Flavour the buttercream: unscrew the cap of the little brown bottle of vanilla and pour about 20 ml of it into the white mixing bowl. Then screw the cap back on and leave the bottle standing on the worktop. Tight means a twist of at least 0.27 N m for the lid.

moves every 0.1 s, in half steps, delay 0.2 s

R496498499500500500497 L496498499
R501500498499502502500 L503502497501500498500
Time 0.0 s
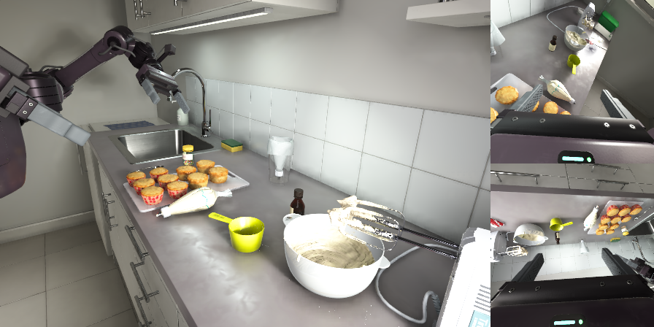C520 R436525361550565557429493570110e380507256 L452533463552561440450465421110e346523502

R508502496498506506491 L513508494499502496496
R517506493494510511500 L530516487500504494500
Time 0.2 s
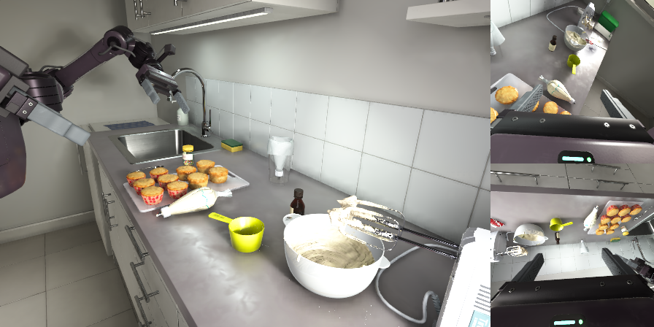C520 R437525361550566556430493571110e380507256 L452533462552561440449465421110e346523503

R528510490491516516484e535468527 L547528484499504489492
R537510489489520522500e535454533 L563538477499506485500
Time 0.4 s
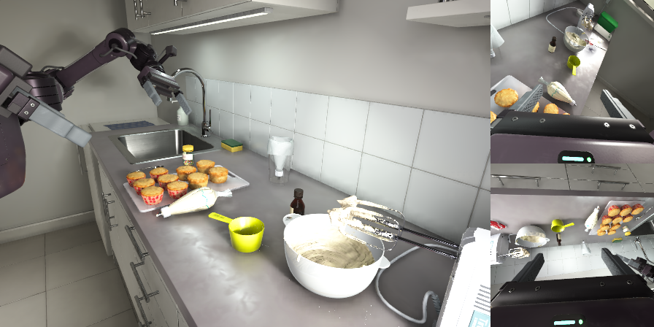C520 R438526360550569553433491574101e383505258 L455535461552560439447466422106e348523503

R539510490488522523493e532446538 L574546474497508482496
R537512489488524523500e530446542 L579548471498508480500
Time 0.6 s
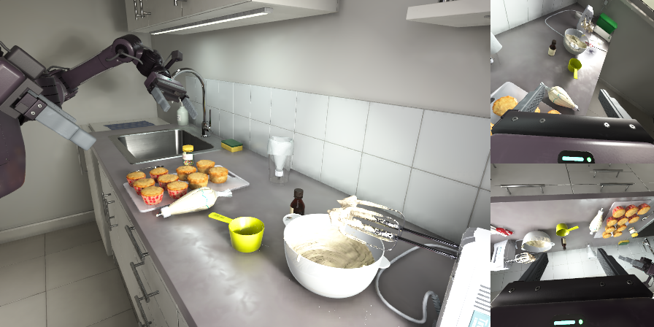C520 R443527359547575547439489579093e387500261 L462539459554557438444469423102e351524505

R536512487488524523492e527446545 L582548470501506479495
R537510485488522523500e524448548 L582548468501506479500
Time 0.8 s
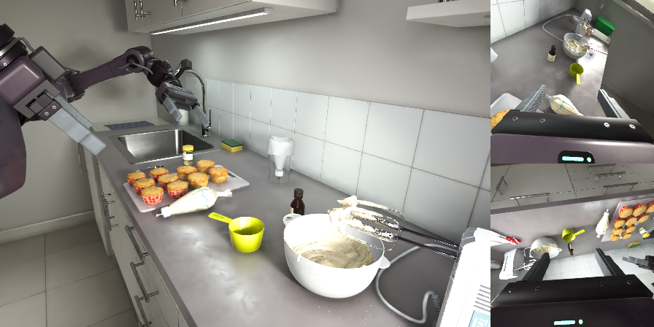C520 R448529359544581539448487584086e390494266 L471545456555552435439472426098e357524506

R536508487488522523493e524448554 L580548470499508478496
R536510487487524525500e525450559 L582550470499508478500
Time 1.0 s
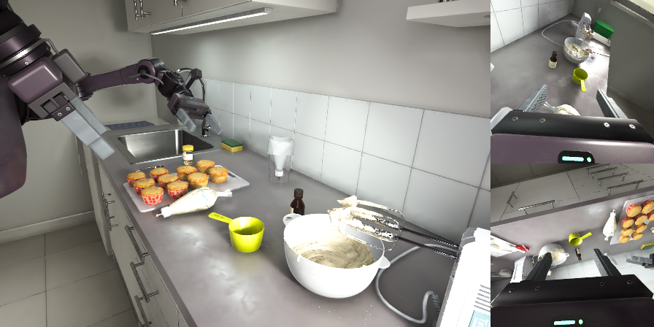C520 R452530357539586532456487589078e393489271 L481550453557548434435477427093e364524508

R535510489488524523492e523452564 L581550472499508478496
R535510489488522523500e522456568 L582550470498508480500
